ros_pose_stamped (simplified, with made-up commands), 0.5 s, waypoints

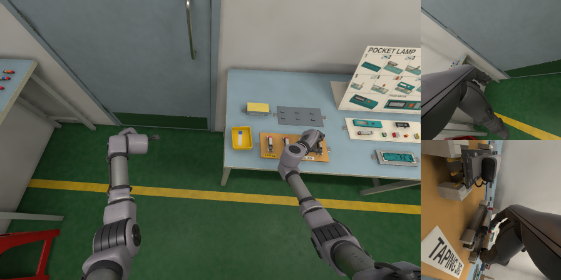R 403 -592 860, -31 -83 -47, 91 -40 11, 30, tips 14 14 125, 23 75 126, 5 45 67, -12 41 59, -27 39 54. L 663 218 834, 3 20 -98, -93 -34 -10, 96, tips 15 12 123, 26 -105 124, 5 -106 125, -16 -106 122, -40 -102 103. Base. Camera 218 -18 1644, 40 -12 -91, -29 -96 0
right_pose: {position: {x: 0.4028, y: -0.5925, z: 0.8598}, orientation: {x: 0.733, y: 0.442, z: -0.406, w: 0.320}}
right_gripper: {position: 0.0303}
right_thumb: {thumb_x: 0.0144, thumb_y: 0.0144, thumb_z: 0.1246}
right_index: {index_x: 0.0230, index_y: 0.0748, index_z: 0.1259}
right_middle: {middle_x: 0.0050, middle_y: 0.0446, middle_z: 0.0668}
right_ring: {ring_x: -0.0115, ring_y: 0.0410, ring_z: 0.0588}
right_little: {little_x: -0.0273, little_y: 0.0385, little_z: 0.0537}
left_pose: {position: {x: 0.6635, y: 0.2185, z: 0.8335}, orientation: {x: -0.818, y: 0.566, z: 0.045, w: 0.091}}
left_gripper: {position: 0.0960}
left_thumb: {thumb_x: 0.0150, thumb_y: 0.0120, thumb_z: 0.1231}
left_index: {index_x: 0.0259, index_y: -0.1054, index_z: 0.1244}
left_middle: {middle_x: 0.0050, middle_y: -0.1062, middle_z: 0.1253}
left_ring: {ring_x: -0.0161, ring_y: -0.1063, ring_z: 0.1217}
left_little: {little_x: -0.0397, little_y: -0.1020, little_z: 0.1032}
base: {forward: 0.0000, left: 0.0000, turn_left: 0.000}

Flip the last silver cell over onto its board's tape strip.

right_pose: {position: {x: 0.4020, y: -0.5924, z: 0.8590}, orientation: {x: 0.734, y: 0.442, z: -0.406, w: 0.319}}
right_gripper: {position: 0.0324}
right_thumb: {thumb_x: 0.0144, thumb_y: 0.0135, thumb_z: 0.1245}
right_index: {index_x: 0.0230, index_y: 0.0760, index_z: 0.1258}
right_middle: {middle_x: 0.0050, middle_y: 0.0446, middle_z: 0.0667}
right_ring: {ring_x: -0.0114, ring_y: 0.0411, ring_z: 0.0587}
right_little: {little_x: -0.0271, little_y: 0.0386, little_z: 0.0536}
left_pose: {position: {x: 0.6631, y: 0.2188, z: 0.8335}, orientation: {x: -0.818, y: 0.566, z: 0.045, w: 0.091}}
base: {forward: 0.0000, left: -0.0001, turn_left: 0.000}
